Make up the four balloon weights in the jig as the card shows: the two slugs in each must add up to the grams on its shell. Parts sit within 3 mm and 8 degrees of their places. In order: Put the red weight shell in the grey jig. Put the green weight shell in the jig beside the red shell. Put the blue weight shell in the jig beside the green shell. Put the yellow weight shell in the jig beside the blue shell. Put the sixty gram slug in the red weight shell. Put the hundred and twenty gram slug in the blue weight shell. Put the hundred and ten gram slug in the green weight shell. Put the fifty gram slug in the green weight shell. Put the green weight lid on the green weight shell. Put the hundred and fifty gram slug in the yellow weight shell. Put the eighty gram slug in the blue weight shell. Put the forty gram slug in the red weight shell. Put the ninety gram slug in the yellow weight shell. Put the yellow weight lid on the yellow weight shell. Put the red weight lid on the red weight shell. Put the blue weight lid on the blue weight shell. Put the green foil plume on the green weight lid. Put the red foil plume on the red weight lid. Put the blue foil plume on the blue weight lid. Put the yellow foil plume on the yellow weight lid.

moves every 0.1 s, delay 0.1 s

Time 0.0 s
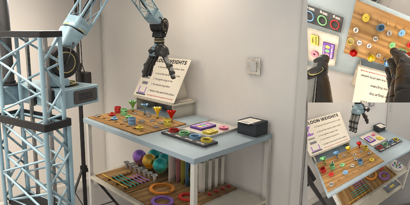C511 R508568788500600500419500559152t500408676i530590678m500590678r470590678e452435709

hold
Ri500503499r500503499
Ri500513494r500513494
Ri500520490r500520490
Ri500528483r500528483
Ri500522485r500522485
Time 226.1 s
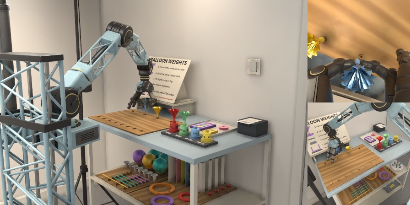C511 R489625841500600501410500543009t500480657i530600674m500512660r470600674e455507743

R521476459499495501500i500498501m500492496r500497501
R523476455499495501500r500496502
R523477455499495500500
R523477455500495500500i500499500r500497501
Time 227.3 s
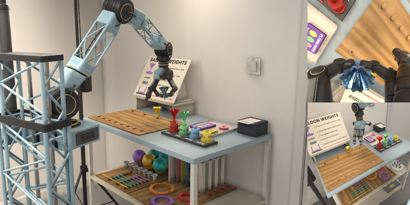C511 R518600782500600501402500520009t500480657i530595676m500512660r470595676e458479699

R523491455500496501500
R523493455499495500500
R522495456499495500500
R523497456499495500500
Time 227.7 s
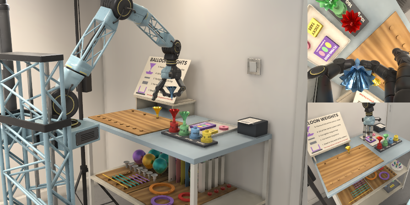C511 R526597765500600501401500514009t500480657i530595676m500512660r470595676e458476688

R524500455499495500500
R523503455500495500500
R523505455500495500500
R523508455499495500500
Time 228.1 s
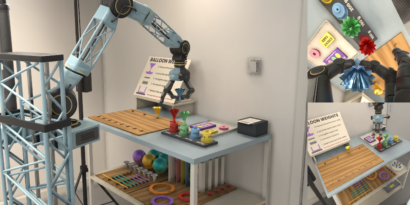C511 R536598745500600501400500506009t500480657i530595676m500512660r470595676e459475679

R523512455499495500500
R522515456500495500500
R522517457500496500500
R519521462500496499500
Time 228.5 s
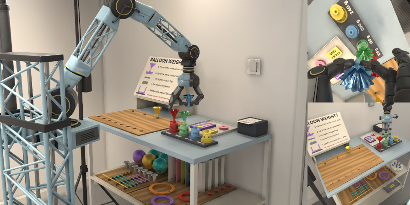C511 R546604726499600500400499499009t500480657i530595676m500512660r470595676e463477671

R515524471500497499500
R509524481499498500500
R505523491
R502516497
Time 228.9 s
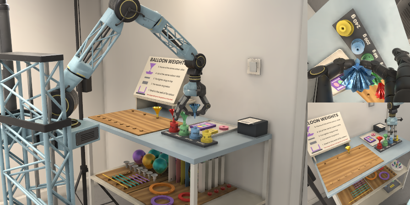C511 R551616717499600500400499495009t500480657i530595676m500512660r470595676e469480668

R500506499500500499500
hold
hold
hold
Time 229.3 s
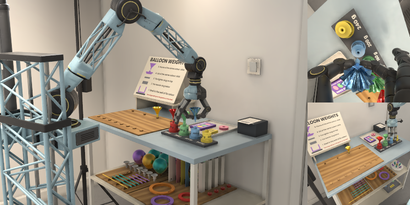C511 R551616716500600500400500495009t500480657i530595676m500512660r470595676e470481668

R500505498
R499510496
R500512495
R500510495
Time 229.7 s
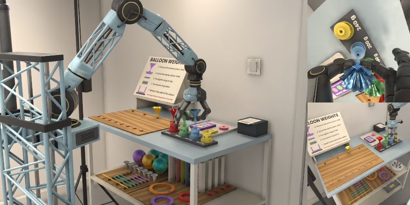C511 R551620715500600500400500495009t500480657i530595676m500512660r470595676e471482668

R499508497
R499507499
R500506500
R500506500
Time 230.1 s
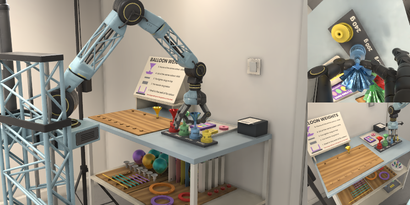C511 R551623714500600500400500495009t500480657i530595676m500512660r470595676e473483667

hold
hold
hold
R500503500501500500500t500506498i500501500m500490495r500501500
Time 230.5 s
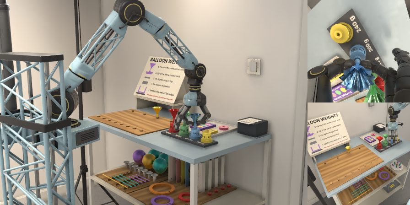C511 R551624714500600500400500495009t500480657i530595676m500512660r470595676e473483668

R500507500t500509496i500503499m500485491r500503499
R500508500t500511495i500501499m500482489r500502499
R499508500i500499500r500499500
R500508500
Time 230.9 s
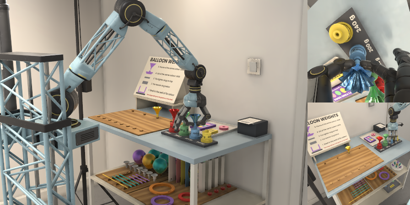C511 R551626714500600501400500495008t500480656i530596675m500511658r470596675e474484667

Ri500499501
R500502500
R500498500
R500494500
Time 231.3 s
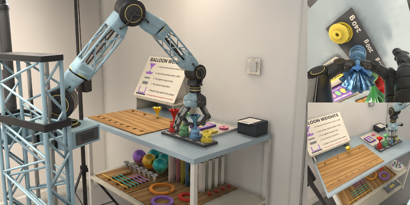C511 R551625714500600501400500495008t500481656i530595676m500511659r470595676e473484667

R500491500
R500493500
R500497500
hold
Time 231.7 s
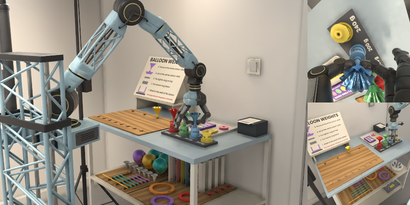C511 R551623714500600501400500495008t500481657i530595676m500511659r470595676e472483667

hold
R500503500
R500507500499499500500
hold
hold
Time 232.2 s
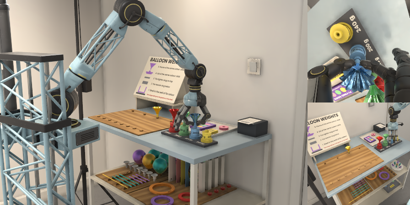C511 R551625714500600500400500494008t500481657i530595676m500511659r470595676e474484667

R499500500
hold
Rt500508496m500486492r500499500
Rt500503499m500495498r500499500
Rt500499500m500499500r500501500
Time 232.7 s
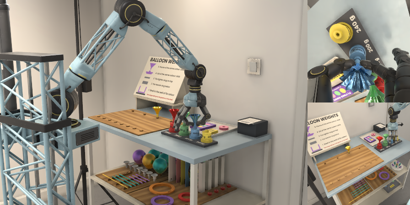C511 R551625714500600500400500494008t500480657i530595676m500512659r470594676e473483667

Rm500501500r500501500
Rt500499500
Rm500501500
Rt500497500m500503500
Rt500493500i500510495m500509500r500509495
Rt500489501i500517491m500513500r500517491
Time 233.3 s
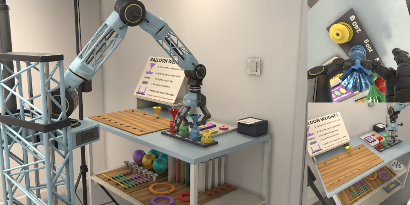C511 R551625714500600500400500494017t500476657i530597676m500516660r470597675e473483668

Rt500487501i500521487m500514500r500517490
Rt500489501i500518487m500512500r500516490
Rt500490506i500512490m500511503r500513490
Rt500490511i500508493m500511508r500510492
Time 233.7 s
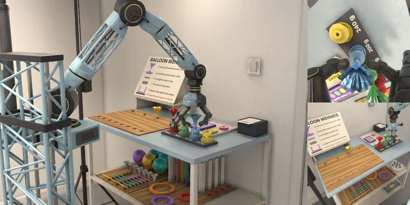C511 R551625714500600500400500494045t500463659i530620661m500532660r470618662e473483668

Rt500491513m500509510r500506495
Rt500495508m500507508
Rt500496503
Rt500500499i500501499
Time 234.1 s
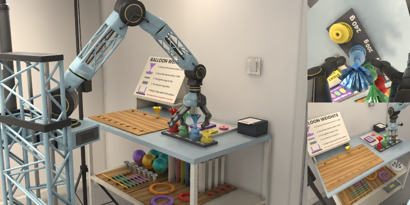C511 R551625714500600500400500494065t500454671i530624658m500542671r470624657e473483668

hold
Rt500503497
Rt500504497
R500499500t500501499r500500499
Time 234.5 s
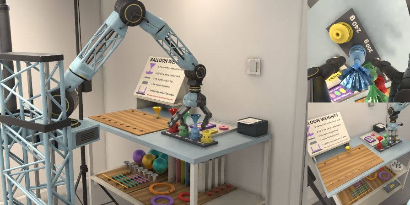C511 R551625714500600500400500494064t500456669i530624657m500542671r470624657e473483668

R500495500
R500490500r500501499
R500483500
R500477500
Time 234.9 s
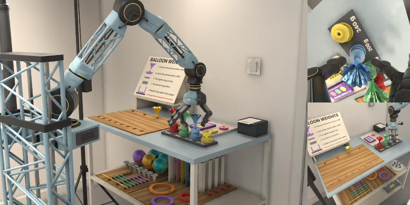C511 R551621714500600500400500494063t500456669i530624657m500542671r470625656e471482667

R499472501500501500500
R498470503
R494471511500503500500
R490472520500505500500
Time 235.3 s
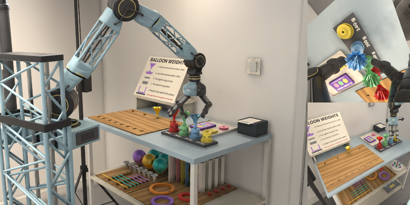C511 R549607718500600500400500498064t500456669i530624657m500542671r470625657e465477667

R484476531500508500500
R480481539500510500500
R478486544500511501500
R477489546500512501500
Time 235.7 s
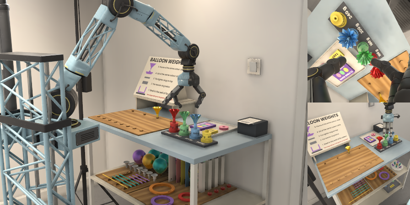C511 R542599732500600500401500511064t500456669i530624657m500542671r470625657e459474674

R476494545500512500500
R476497545500511500500
R477500545500511500500
R477503546500512500500
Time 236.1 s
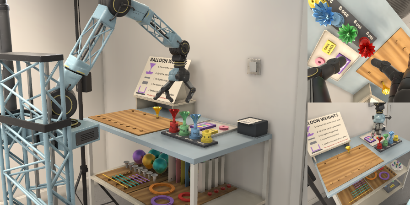C511 R531598752500600499404501529064t500456669i530624657m500542671r470625657e456474683

R476507546500512500500
R476509545501511500500
R477512545501511500500
R477514545501512500500
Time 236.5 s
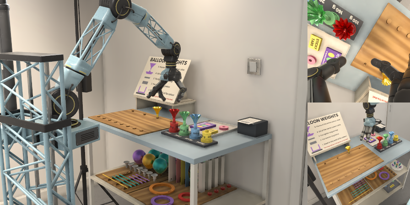C511 R521602772500600500411501546064t500456669i530624657m500542671r470625657e456477695

R476516546500512500500
R476517545500511500500
R477520545501511500500
R477522545501511500500
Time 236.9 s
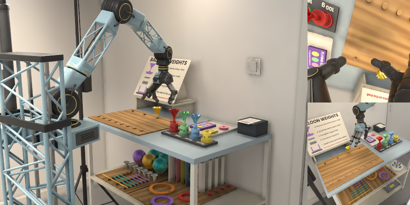C511 R510611795500600499422500563064t500456669i530624657m500542671r470625657e457483708

R477522545501511500500
R477523544501511500500
R478524540501511500500
R482524534501509499500
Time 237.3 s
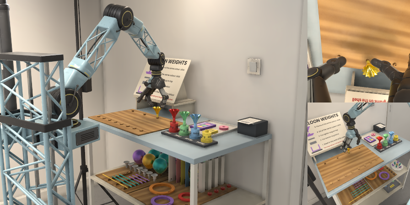C511 R502620811500600499433500574064t500456669i530624657m500542671r470625657e456491723

R487524524501506499500
R492524514500503500500
R498522506
R500517502501500500500
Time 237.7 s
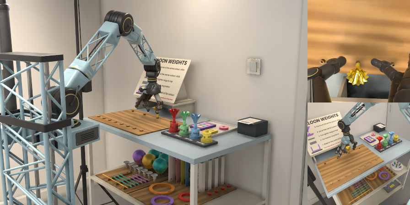C511 R498630819500600499437501578064t500456669i530624657m500542671r470625657e457498732

R500509499
hold
R500500500
hold
R500501500t500502497m500498497
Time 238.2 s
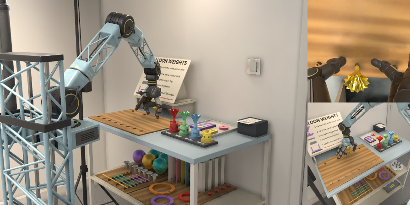C511 R498633819500600500437500578064t500456669i530624657m500542671r470625657e457498732

R503504502t500506492m500495493
R506509504t500505492m500495492
R509511506m500495492
R510511508t500501497m500496495
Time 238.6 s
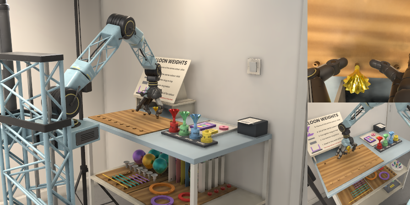C511 R500636820500600500437500578051t500461662i530624657m500536663r470625657e459501734

R511507509t500501498m500497497
R510505508t500501498m500498499
R509502507t500502499
R506501504t500501502
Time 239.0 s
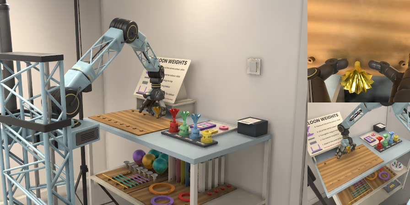C511 R504638824500600500437500578047t500463658i530624657m500533660r470625657e462506737

Rt500501502i500498502m500495498r500497503
R500499500t500502499i500501500m500499500r500499500
Rt500501499i500499501m500497500r500499501
Rt500501499i500500499m500502501r500501499
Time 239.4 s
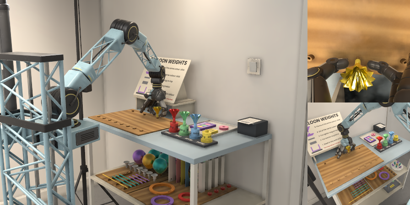C511 R505638824500600500437500578043t500465658i530625657m500531660r470622660e462507737

R500500500m500499501r500503497
Rt500503499m500496500
Rm500495500
Rt500504500m500495500
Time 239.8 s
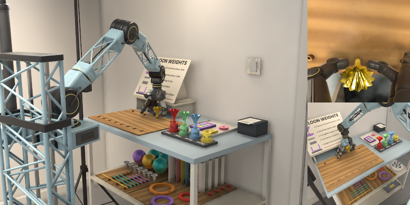C511 R505638824500600500437500578038t500466658i530619662m500528660r470621660e462507737

Rt500506500m500495500
Rm500495500
Rt500504500m500495500
Rt500504500m500495500
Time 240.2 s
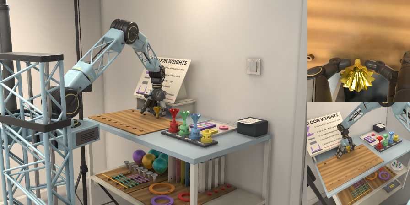C511 R505638824500600500437500578026t500472658i530619662m500521660r470621660e462507737

Rt500504500m500495500
Rt500504500m500495500
Rt500504499m500495500
Rt500505499m500495500
